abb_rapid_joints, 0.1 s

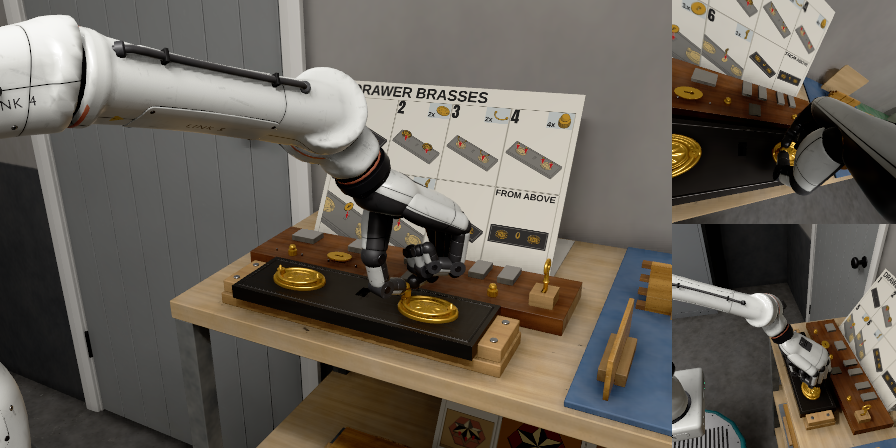R joints 14 -10 116 -27 45 13, 559 -140 62, 0 0 -100, 87 -50 0, 0, tips 24 52 155, 26 79 157, 9 63 103, -14 58 93, -30 57 83. Torso joints 308. Base. Camera -158 -458 471, 80 47 -37, 50 -87 -3
MoveAbsJ [14.0,-9.7,116.2,-26.8,44.8,13.2], vmax, fine, tool0;
g_MoveTo 0.0;
Set_thumb [23.6,52.0,155.0];
Set_index [26.0,79.5,157.1];
Set_middle [9.0,62.7,103.4];
Set_ring [-13.6,58.3,93.2];
Set_little [-30.3,56.7,83.3];
Set_torso [307.7];
Set_base [0.0,0.0,0.0];

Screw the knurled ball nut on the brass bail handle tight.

MoveAbsJ [13.9,-9.7,116.3,-26.8,44.8,13.3], vmax, fine, tool0;
g_MoveTo 0.8;
Set_thumb [25.6,49.0,154.0];
Set_index [25.0,82.5,157.1];
Set_middle [9.0,62.7,102.7];
Set_ring [-13.7,58.3,93.5];
Set_little [-30.0,56.7,83.3];
Set_base [0.0,-0.1,0.0];
